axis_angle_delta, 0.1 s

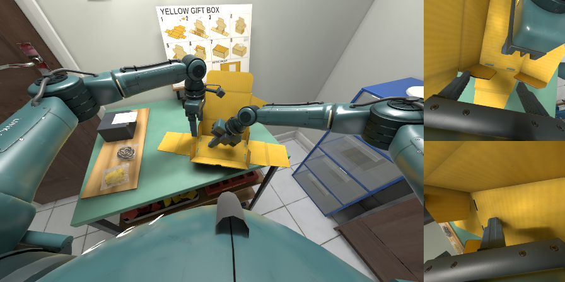R 496 48 775, 5 60 -80, -4 -80 -60, 0. L 522 105 854, -6 0 -100, -100 6 6, 92. Base. Head 6 47. Camera 105 7 1216, 68 7 -73, 10 -100 0

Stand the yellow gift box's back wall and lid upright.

right position: -0.2 0.0 -1.9; rotation: -0.84 0.55 0.03 1.5; gripper: 0.5
left position: -1.0 0.1 -0.8; rotation: 0.11 0.99 -0.13 2.6; gripper: 9.2
